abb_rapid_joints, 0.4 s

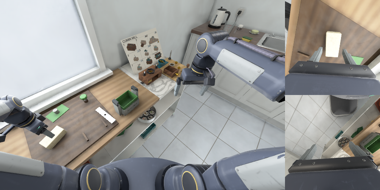R joints 0 5 16 93 -20 88 18, 385 -223 265, 0 0 -100, 0 100 0, 110. L joints 19 3 -25 108 -16 56 -62, 283 478 98, 0 0 -100, 43 90 0, 67. Torso joints 491. Base. Camera 49 -1 642, 66 -2 -75, -2 -100 0
T_ROB_R: MoveAbsJ [0.3,4.5,16.0,93.2,-20.5,88.2,17.5], vmax, fine, tool0;
T_ROB_R: g_MoveTo 110.0;
T_ROB_L: MoveAbsJ [19.1,2.7,-25.3,108.5,-15.8,55.6,-62.1], vmax, fine, tool0;
T_ROB_L: g_MoveTo 67.5;
Set_torso [490.7];
Set_base [0.0,0.0,0.0];

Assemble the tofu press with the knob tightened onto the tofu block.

T_ROB_L: MoveAbsJ [21.0,7.4,-26.3,111.2,-13.9,48.1,-63.9], vmax, fine, tool0;
Set_base [0.0,-0.1,0.0];
